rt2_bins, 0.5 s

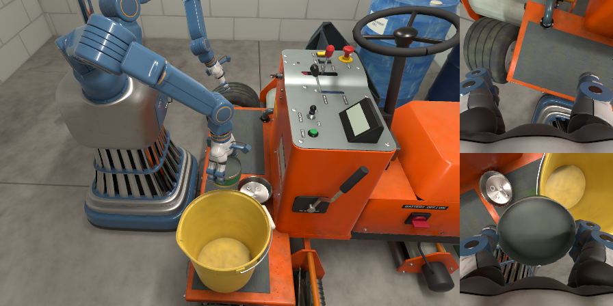R 453 -348 360, 9 -4 -99, -38 -92 0, 96, tips 0 -61 117, 15 56 118, -16 57 118. L 404 311 256, 44 16 -88, 34 -94 0, 115, tips 0 72 116, 15 -71 117, -15 -70 117. Camera 496 -996 1073, -3 70 -71, 100 5 0

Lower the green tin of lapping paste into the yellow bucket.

0 124 42 125 129 129 87 75 128 128 128 128 128 128 128 128 128 128 128 128 128 128 128 0 128 128 128 128 128 128 128 128 128
